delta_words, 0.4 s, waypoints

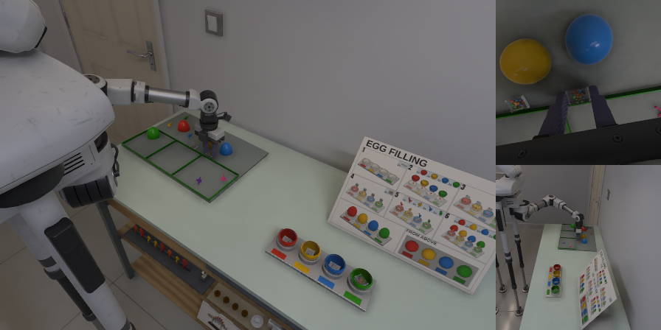R -116 729 922, 0 100 0, 81 1 -59, 31. Base. Camera 761, 3 65 76, 100 -5 0

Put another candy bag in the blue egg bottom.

R right 31 up 57 near 37 cw 7 close 3 B500500500
